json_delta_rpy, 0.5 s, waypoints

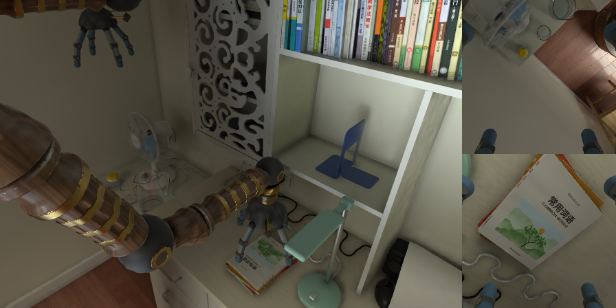R 691 -189 118, -1 1 -100, 5 100 1, 195, tips 0 -110 179, 110 0 179, 0 110 179, -110 0 179. L 634 592 574, 0 0 -100, 0 -100 0, 195, tips 0 110 179, 110 0 179, 0 -110 179, -110 0 179. Camera 99 -636 931, 59 60 -54, 71 -71 0

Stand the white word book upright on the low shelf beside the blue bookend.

{"right": {"position": {"x": 0.9, "y": -0.3, "z": -11.3}, "rotation": {"roll": -0.4, "pitch": -0.3, "yaw": 0.0}, "index": {"index_x": 0.4, "index_y": 0.0, "index_z": -0.1}, "middle": {"middle_x": 0.0, "middle_y": 0.3, "middle_z": -0.1}, "ring": {"ring_x": -0.5, "ring_y": 0.0, "ring_z": -0.6}}}
